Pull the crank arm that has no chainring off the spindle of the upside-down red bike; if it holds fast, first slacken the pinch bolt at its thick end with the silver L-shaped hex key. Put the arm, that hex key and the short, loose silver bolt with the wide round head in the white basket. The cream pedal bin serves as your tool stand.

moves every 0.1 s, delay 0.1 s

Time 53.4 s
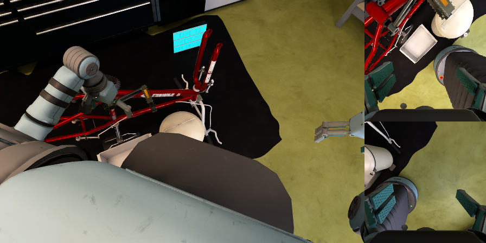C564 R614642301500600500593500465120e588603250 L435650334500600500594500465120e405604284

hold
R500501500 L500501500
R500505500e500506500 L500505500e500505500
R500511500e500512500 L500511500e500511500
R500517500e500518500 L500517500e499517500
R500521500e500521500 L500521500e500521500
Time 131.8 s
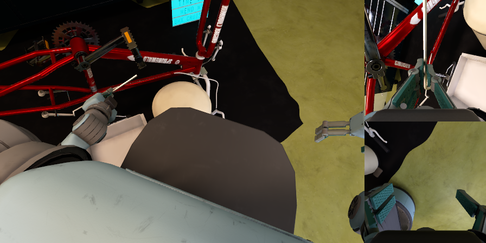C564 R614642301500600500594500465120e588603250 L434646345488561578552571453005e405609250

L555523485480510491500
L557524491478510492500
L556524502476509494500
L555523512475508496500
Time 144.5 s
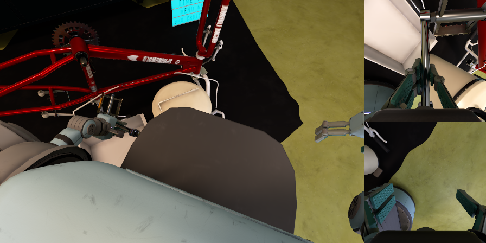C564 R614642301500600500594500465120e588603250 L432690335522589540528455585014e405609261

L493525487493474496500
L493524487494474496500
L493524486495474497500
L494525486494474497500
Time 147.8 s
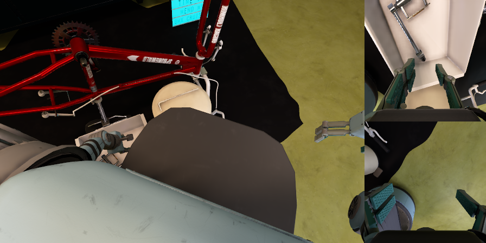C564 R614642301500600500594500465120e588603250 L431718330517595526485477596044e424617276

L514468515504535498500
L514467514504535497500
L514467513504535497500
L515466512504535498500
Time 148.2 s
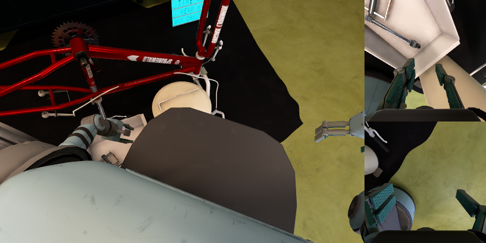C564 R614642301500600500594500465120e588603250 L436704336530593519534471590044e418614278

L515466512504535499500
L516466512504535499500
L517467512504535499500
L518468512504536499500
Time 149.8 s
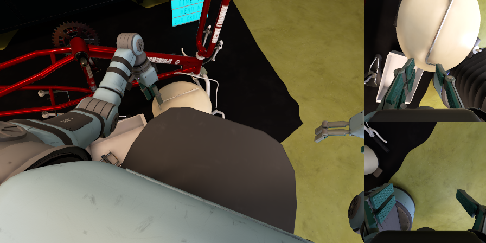C564 R614642301500600500594500465120e588603250 L470661356518597485566476429044e445606306

L518492508505518503500
L513495506503514502500
L509497504503510502500
L505498502502505501500
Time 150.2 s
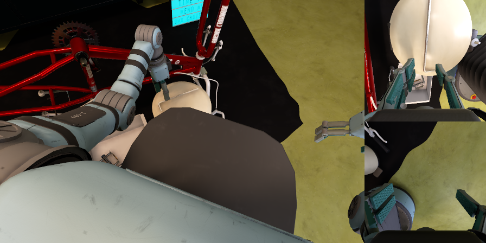C564 R614642301500600500594500465120e588603250 L478658359509599487542485411044e456603309

hold
L500500500500500500500
hold
L500501500500500500489
L500506499
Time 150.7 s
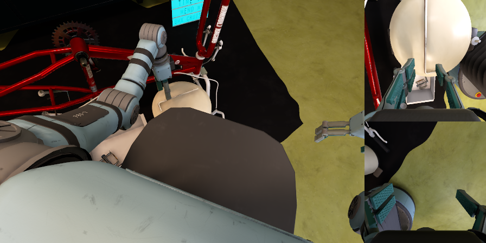C564 R614642301500600500594500465120e588603250 L479657360508599488539486409044e457603309

L501514498500501500476
L501521497
L501523497500501500492
L501518498
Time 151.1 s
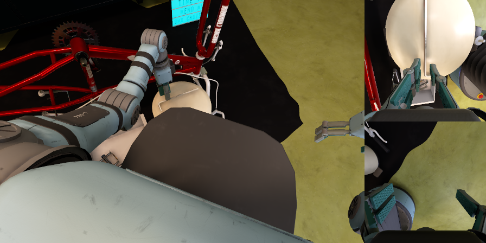C564 R614642301500600500594500465120e588603250 L479664359508599487538485409018e457603309

L501511499
L501505499
L501503499
hold
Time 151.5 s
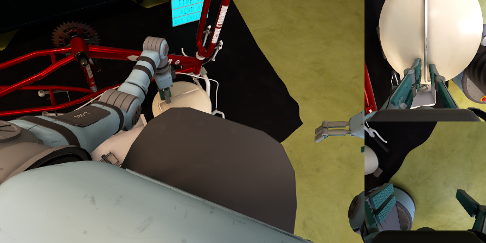C564 R614642301500600500594500465120e588603250 L480668359508599488538486409017e458604309

L501503499500500500483
hold
hold
hold
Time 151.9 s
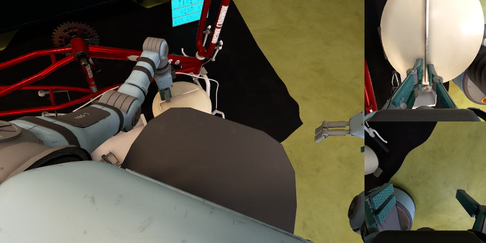C564 R614642301500600500594500465120e588603250 L480668359508599489538487409006e458604308

L500502498
hold
hold
L500494499
L497488500500500500500
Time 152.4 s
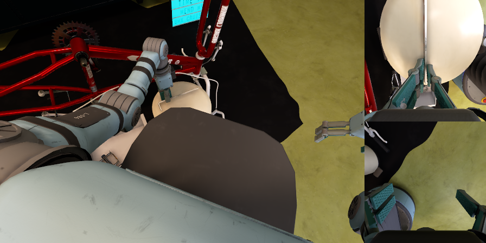C564 R614642301500600500593500465120e588603250 L480667358508599488538486409005e457604308

L486489500502499498500
L472495497503498497500
L457499494505497496500
L447501491507497496500
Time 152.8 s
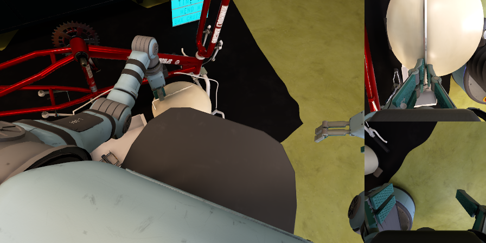C564 R614642301500600500594500465120e588603250 L472664358511599493540489409005e451607305

L442504486508497497500
L443508483507498499500
L444512481507499501500
L447515479506499503500
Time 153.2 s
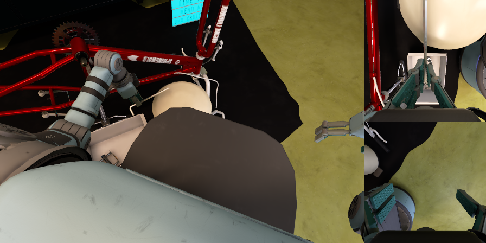C564 R614642301500600500594500465120e588603250 L448667352514599505543499410005e427612293

L450521476506500504500
L455526474505501506500
L459533472504502508500
L465538472504502509500
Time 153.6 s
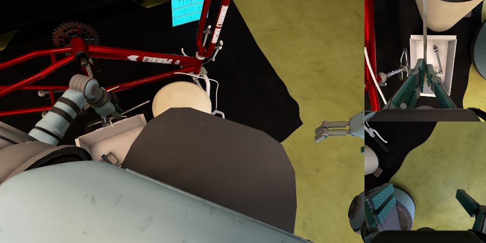C564 R614642301500600500594500465120e588603250 L426679340506599514542510410005e406608276

L471542472503503510500
L475545470502504511500
L478545469502504512500
L480545469502505513500
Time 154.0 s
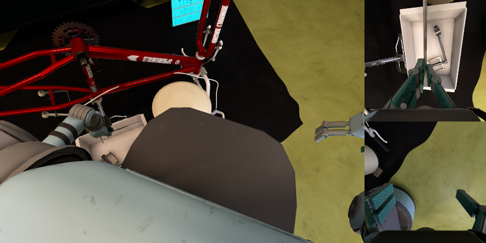C564 R614642301500600500594500465120e588603250 L415695330495598517536518408005e407611269

L481546467502506513500
L484546467501506512500
L488545473500504510500
L492544481500503507500
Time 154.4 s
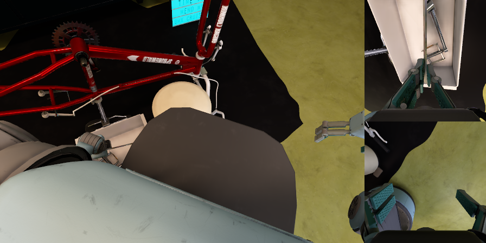C564 R614642301500600500594500465120e588603250 L407715317480596520525524406005e416616263

L497534489500502504500
L501521496499501502500
L503510499
hold
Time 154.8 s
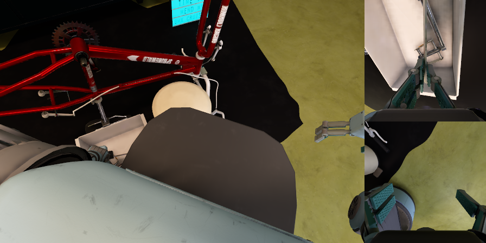C564 R614642301500600500593500465120e588603250 L405728313476595521521526406005e429618278

hold
hold
L501500501500500500534
hold
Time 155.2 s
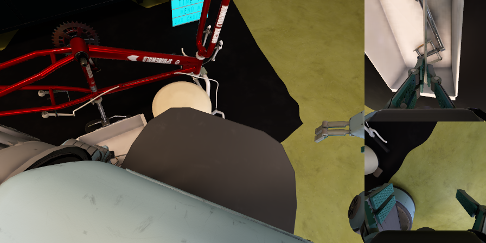C564 R614642301500600500594500465120e588603250 L406728313476595520521525406005e431618282

hold
hold
hold
hold
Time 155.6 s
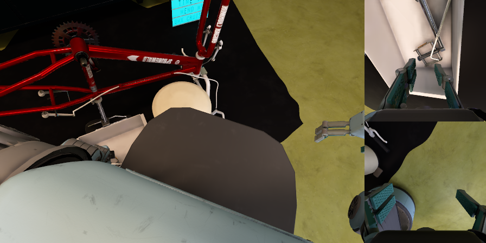C564 R614642301500600500594500465120e588603250 L406728313476595520521525406040e432618282

hold
hold
hold
L508497504497493499500e498502491
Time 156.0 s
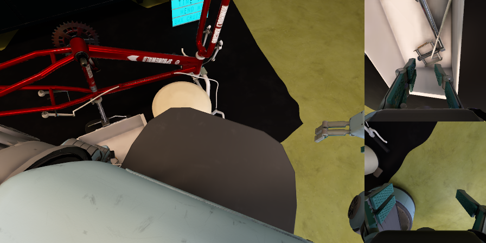C564 R614642301500600500594500465120e588603250 L406728313476595520521525406040e432618282

L517493507493485498500e500502493
L526487509489478498500e505500503
L533481511487473497500
L539474509485470497500
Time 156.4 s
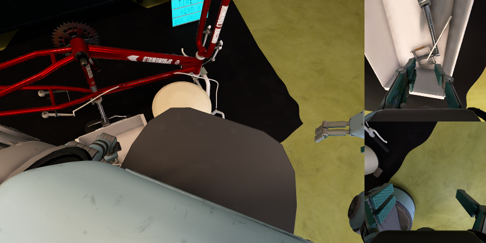C564 R614642301500600500594500465120e588603250 L416723316476597500548512413040e433618282

L542469506485469497500
L543466503486469497500
L545462502485468497500
L547459500485468497500
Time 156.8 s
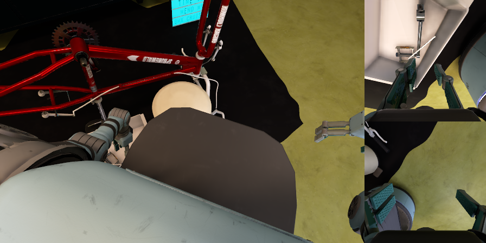C564 R614642301500600500594500465120e588603250 L434709318486595472582495443040e437617288

L547458499485469497500
L548457498485469497500
L548457498485469497500
L549457499485469497500
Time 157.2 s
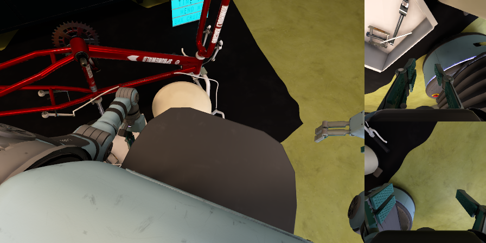C564 R614642301500600500594500465120e588603250 L454691318506588453598486486040e440615291

L550457501485468498500
L551460503485468498500
L551463506486467498500
L550469509487467499500
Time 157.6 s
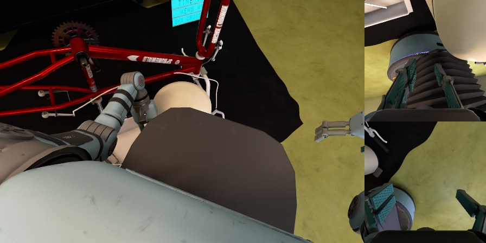C564 R614642301500600500594500465120e588603250 L475674319531578446593487534040e443614294

L549475513489467499500
L548481517490466500500
L545486519491467501500
L536491517493472501500
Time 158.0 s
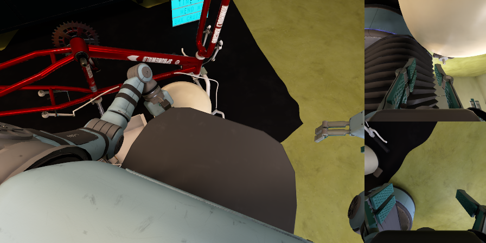C564 R614642301500600500594500465120e588603250 L492666325550573454572495570040e446614294

L527494514495479500500
L516496508498487499500
L506498503
hold
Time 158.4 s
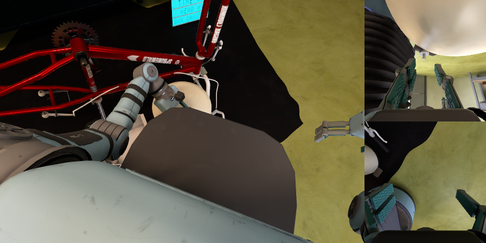C564 R614642301500600500594500465120e588603250 L502664330560571464552500586040e449615294

hold
L501504498500500500493
L503507496499500500481
L506510493
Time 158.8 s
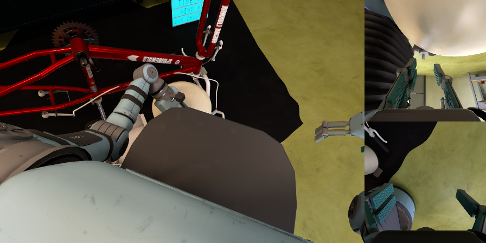C564 R614642301500600500594500465120e588603250 L502665329561571463552500586023e450615293

L508512492500499500497
L508512492
L508510494501500500500
L506507496
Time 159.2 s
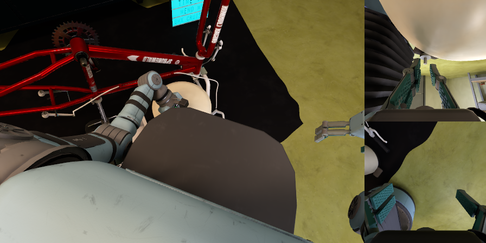C564 R614642301500600500594500465120e588603250 L506670325561570463551500586020e452616291

L504505498
hold
hold
L500500500500500500480
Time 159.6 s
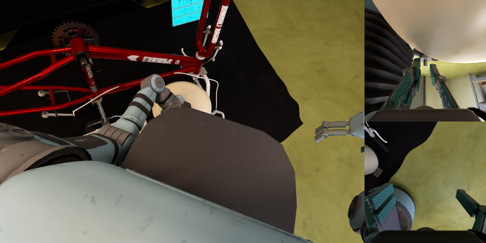C564 R614642301500600500594500465120e588603250 L507671325561570464551500586020e453616291

hold
hold
hold
hold
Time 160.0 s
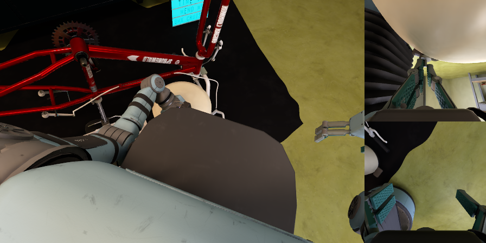C564 R614642301500600500594500465120e588603250 L507672325561570464551500586006e453616291

hold
L500487500
L499478499
L492489491501503501500
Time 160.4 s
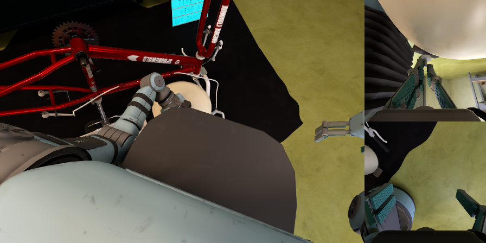C564 R614642301500600500594500465120e588603250 L507668325561571465551499586006e453616290

L484505483502506502500
L473518476504509504500
L464525473506511506500
L459529476508511508500
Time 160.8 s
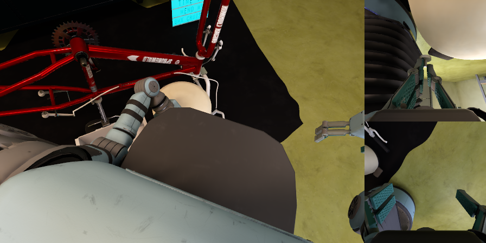C564 R614642301500600500594500465120e588603250 L498671317554575463559498581006e449619284

L456531481510511509500
L454532488511511510500
L453534492512510511500
L454533496513509511500
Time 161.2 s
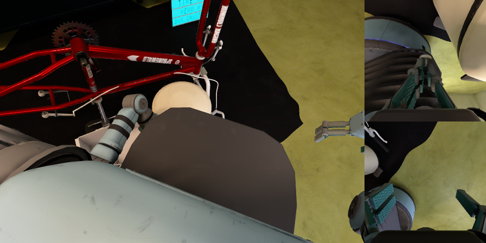C564 R614642301500600500594500465120e588603250 L480684311539586467571494570006e440621275

L453533499514509512500
L453532501514509512500
L451532502514509512500
L452531503515509512500
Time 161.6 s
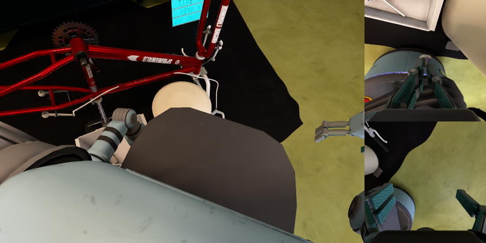C564 R614642301500600500594500465120e588603250 L458700310519596482582494558006e431621268

L452530504515510512500
L451529504515510513500
L451527503515510513500
L450525503516511513500
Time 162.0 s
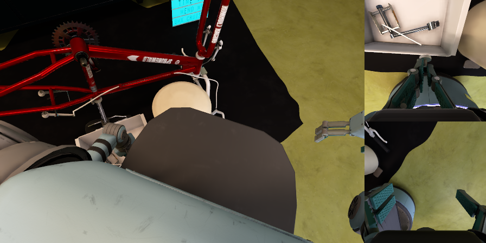C564 R614642301500600500594500465120e588603250 L437713312502600501590498544006e427620264

L451525503516511512500
L460530503513509510500
L471535502509506508500
L486530501504503504500
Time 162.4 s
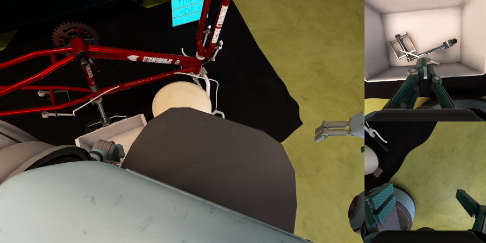C564 R614642301500600500594500465120e588603250 L422724313491598518594503533006e426619265

L496517499501501502500
L499506499500500502500e517495533
hold
hold
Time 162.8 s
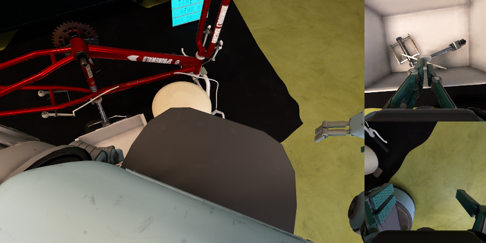C564 R614642301500600500594500465120e588603250 L419731313489597521595504531006e435618281

hold
L500500500500500500531
hold
hold
